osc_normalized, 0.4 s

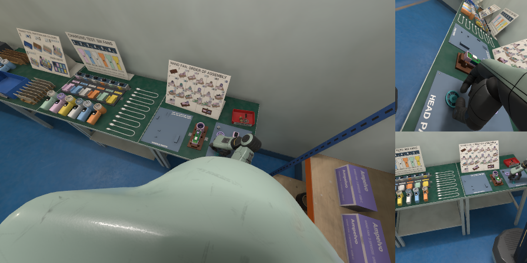R 448 8 830, 0 0 -100, 25 97 0, 3, tips 22 40 129, 24 73 131, 8 52 90, -13 49 80. Base. Head 19 60. Camera 93 21 1649, 47 16 -87, 32 -95 0

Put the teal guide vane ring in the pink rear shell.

[-0.025, 0.014, -0.117, 0.000, 0.000, 0.000, 0.94, 0.000, 0.000, 0.000, 0.000, 0.000, 0.000, 0.000, 0.000, 0.000, 0.000, 0.000, 0.000, 0.000, 0.000, 0.000, 0.000, 0.000]
